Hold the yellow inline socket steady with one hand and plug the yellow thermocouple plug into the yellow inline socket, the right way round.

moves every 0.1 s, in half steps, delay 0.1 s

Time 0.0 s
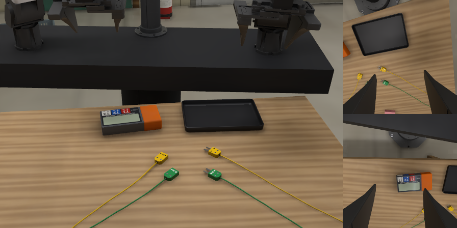C534 R465578436502600500600498498075 L541578418501600499600499495075

hold
R510504490502504498500 L487504489500490504500
R527508475506512492500 L467510474501476512500
R551518444507522488500 L448520450503454518500
R576530402507532480495 L432534425507434522495
R586544372509542478500 L430544405509420524500
R585552358511550477493 L433552399511412524493
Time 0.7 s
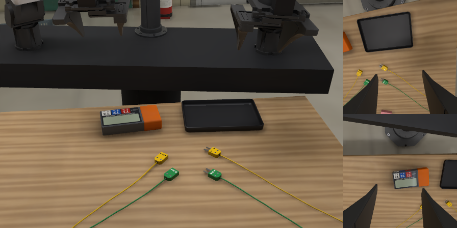C534 R470579430505600501600495493070 L537580415498600502600502508070

R587560354515556477500 L439556401513410523500
R585566356517558475492 L441558405515410521492
R582578362517558475500 L442562409517412521500
R570594371517558475492 L440568409517414519492
R561610397517550479500 L442584423519420517500
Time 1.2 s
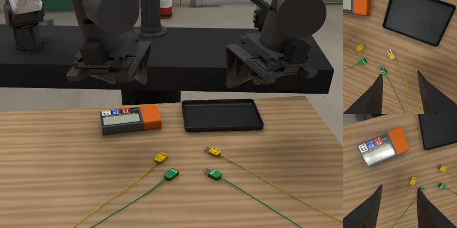C534 R485589401520598499592481465055 L528590400487599508585507553055

R555624429517538485497 L445602440521430513497
R544602462512524491500 L457604470520450509500
R531558489506510496500 L468598501520472503500
R518516499 L479580521518488501500
R516482497 L487554521
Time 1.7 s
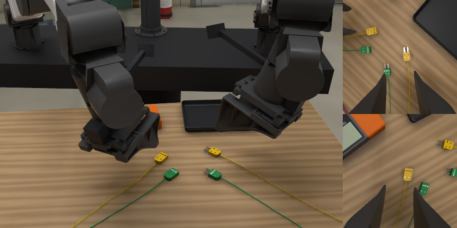C534 R492609389525597503582480446044 L521606393479597513561503579044

hold
hold
hold
hold
R523460485490502490496 L488518507504498504496
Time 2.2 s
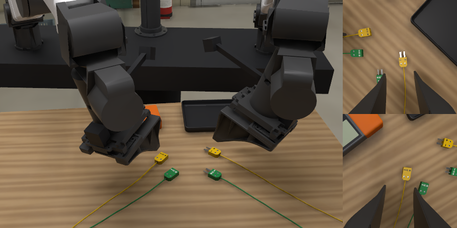C534 R491612391523597506582484445044 L521610394479596516560500580044

R520470489492502492500 L486526505
R518478491494502494500 L482534505506498504500
R516490495496502496500 L480544507508498506500
R512498499498502498500 L480554511
R508508502502504502500 L483558513510498506500
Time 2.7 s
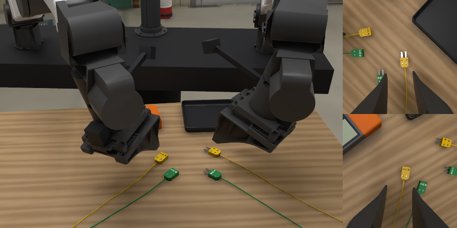C534 R491612391524597506582483445040 L520612394479596516560500580040

R504518506504506506500 L483560515510498504500
R503530512509508512500 L485556515510498504500
R505542518511510516500 L487554517510498502500
R513556519511510518500 L489548519512498501500
R519566521511510516500 L489542517
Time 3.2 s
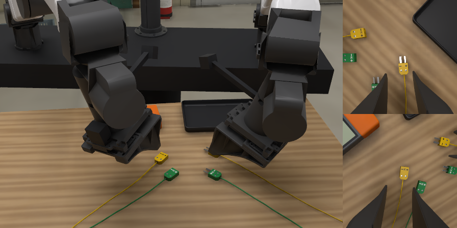C534 R492613391523597506581484444040 L519619395478596520560497580040

R519566519511508516500 L489538517510498502500
R515558515 L487534517
R511548512507506512500 L487532517508498502500
R505540512 L487534517
R506534508 L489534517510498502500
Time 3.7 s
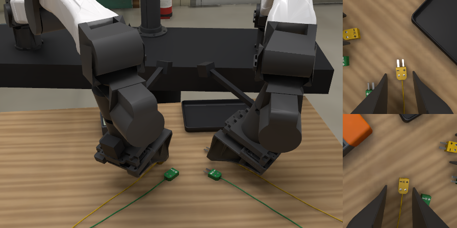C534 R496621394518598510580491441040 L519622397479595522560495580040

R506534510504504508500 L491532516
L491532518
R502534508504502508500
hold
hold
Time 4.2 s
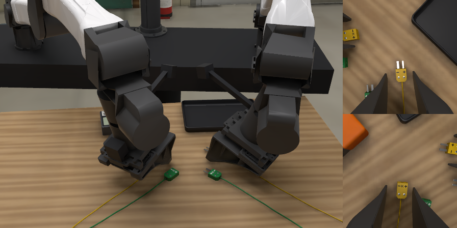C534 R497622394517598510580492440040 L518623397479595522560494580040

R498526508504502508460 L491532518510498502460
hold
hold
hold
L488528511
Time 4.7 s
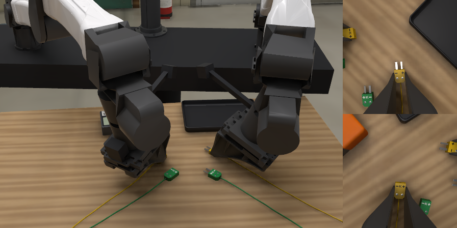C534 R497623394517598510580492440015 L519623398480595524560493580015

R490524510506500508500 L492512510506500504500
R485522513506500510500 L496492508506502504500
R479518515508498510500 L496470496498508508500
R473512513508498510500 L493446480485518517500
R473504513 L488424465463536532500
R480492507506496506500 L480406455442556547500
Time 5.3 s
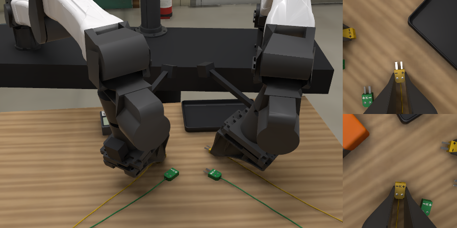C534 R496622394517598511580493440015 L519622398479595525561493579015

R496476490498498496500 L478392453423572558500
R513464469489502486500 L478392457409582562500
R528458455483506473500 L483406475407588556500
R549430430470510455500 L483424487408588550500
R550396424459512440500 L480432493408588544500
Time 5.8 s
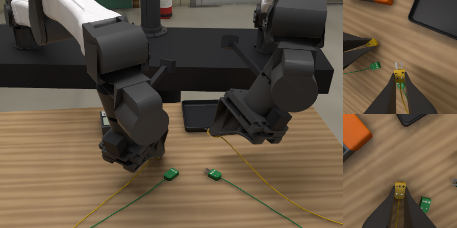C534 R496620393517598510580492440015 L517608393460592502580534549015

R544358420451514428500 L476436493404586541500
R527338433450516422500 L470434491402584539500
R512338447452514422500 L464432492398584535500
R498356466459512426500 L462432492393582533500
R489376482465510430500 L462432496391580531500
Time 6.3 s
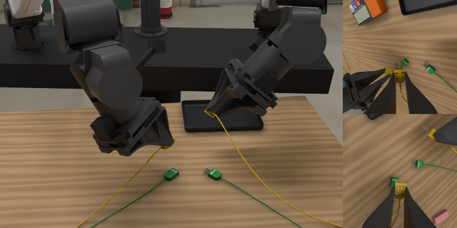C534 R497608388543590495569463438015 L514600395439578485579560488015

R486390493467506431500 L464432500389578527500
R482394497465504434500 L464430502387576525500
R482388499463500432500 L464430502383574523500
R482382501459498432500 L466430504381572522500
R480386505457494432500 L464432508379568522500
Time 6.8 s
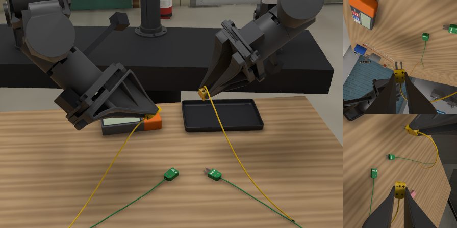C534 R490597390568571481549437440015 L510592397421557476554545429015

R475398517457490436500 L463432512377566520500
R471404525459486438500 L461430514375564520500
R469410531459484442500 L461426514373562518500
R471426531461482446500 L461420514367558518500
R476442533464482450500 L461420516363556520500
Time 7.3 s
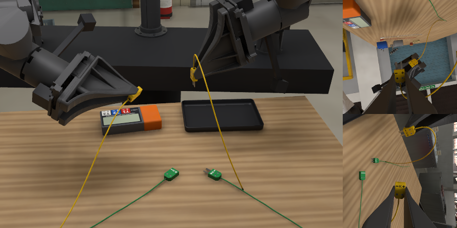C534 R484588392587542473526416453015 L506585400409535478522495403015

R478446537462478452500 L461434522361556521500
R478450539460476456500 L459450526361554521500
R478460539460474460500 L459454532363550518500
R480476537464476466500 L460454534365546520500
R492492532473478473500 L462454538367542520500
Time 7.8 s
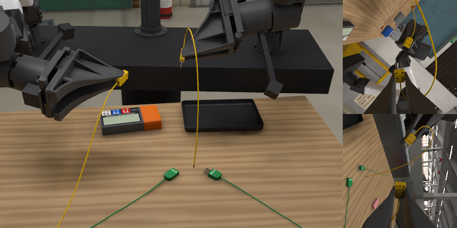C534 R480580397596513475507404474015 L501578404402514488500433425015

R505502524479482479500 L464452538371538520500
R516514507489490486500 L461462530383532519500
R524522493500498492500 L461476520405524516500
R528522489506498498500 L461506512444516509500
R530516491506496500500 L462528510480510503500
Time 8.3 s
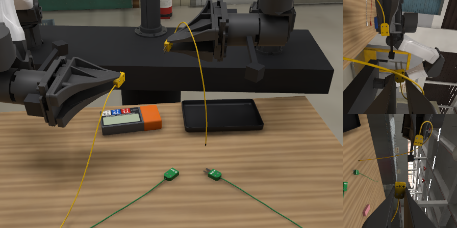C534 R480581399598500482497401485015 L495576407400502502497402478015

R524508491 L472524507498506500500
hold
L492504494500498500500
R508514490508502502500
hold
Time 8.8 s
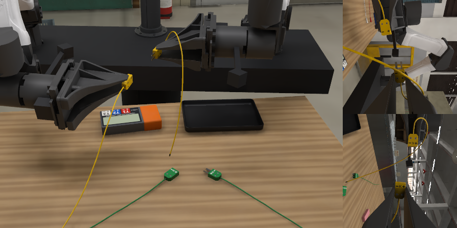C534 R483581399599500484497401485015 L490580409400502507497401483015

hold
hold
hold
R514498491508504498500 L499500486508492500500
R522486493510504496500 L501502480516488499500
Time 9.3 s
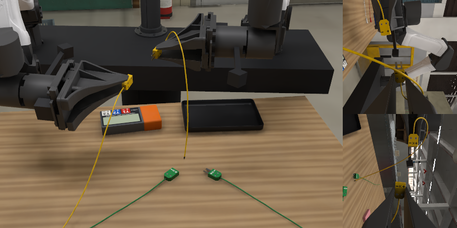C534 R483581399599500484497401484015 L490580409400502507497401483015

R530482499512504493500 L503504478522486499500
R534482502512504493500 L503506478522486499500
R532484505510502494500 L503504480518488499500
R530486505510502494500 L503502482516488499500
R526486503510502496500 L503502482514490499500
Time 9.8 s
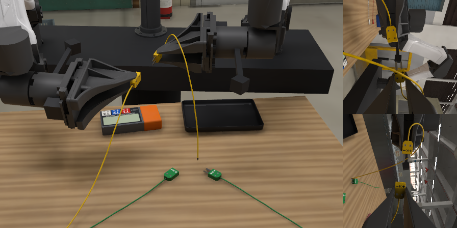C534 R487580400599499484496402479015 L491581407400503503497403474015

R524488503508502496500 L501502484514490499500
R522490503508502496500
R520492503 L499500486510492500500
R518492503506500498500
R516494503
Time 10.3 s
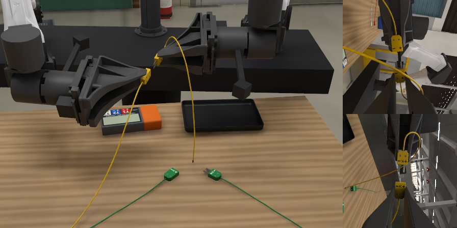C534 R491579401599499484495404474015 L491582406400503500497405468015

R512494501502500498500
hold
L500496490
hold
hold
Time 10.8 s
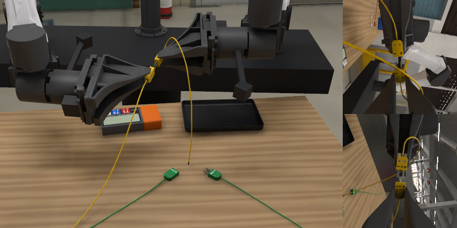C534 R492579402599499485495404473015 L491582406400503499498406466015

hold
hold
hold
R508498500500500500500 L499496488500494500500
R508500504500498500500 L501494484498494500500
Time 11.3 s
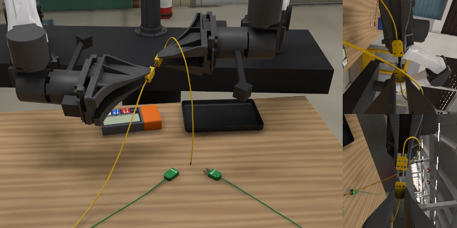C534 R492579402599499485495404473015 L491582406400503499498406466015

R508500506
L501494486498494500500
hold
hold
hold
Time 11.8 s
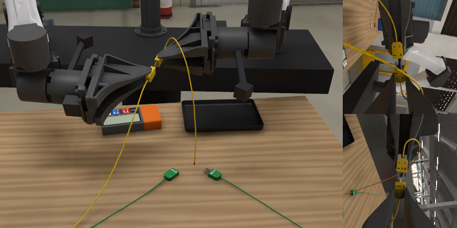C534 R492579403599499486495404473015 L491582405400503498498406467015

hold
hold
R502498506498496500500 L498494490
R498496508496494498500 L496494492
R498494510496492498500 L494494492
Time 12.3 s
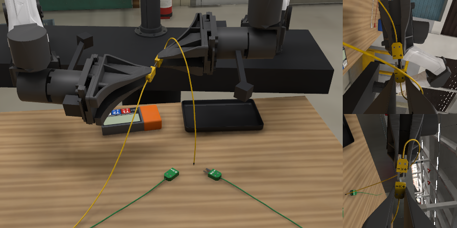C534 R492579403599499486495404473015 L491582405400503498498406467015

R499494512 L494494490
R501494516494490498500 L493496488498494500500
R501492520494488498500 L495496482498490500500
R503492526492486498500 L497498478498488500500
R503490532492482498500 L499498472498484500500
